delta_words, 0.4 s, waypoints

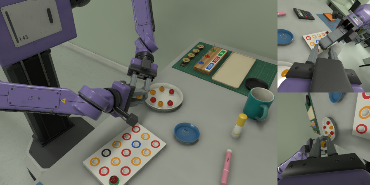R 3 481 543, 60 47 65, -31 88 -36, 22. L -1 489 561, -15 38 -91, -95 -33 2, 37. Camera 612, 0 65 76, 100 0 0

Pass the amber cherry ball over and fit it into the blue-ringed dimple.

R left 1 up 3 near 7 tipaway 0 close 10 L left 1 down 1 away 15 tipaway 0
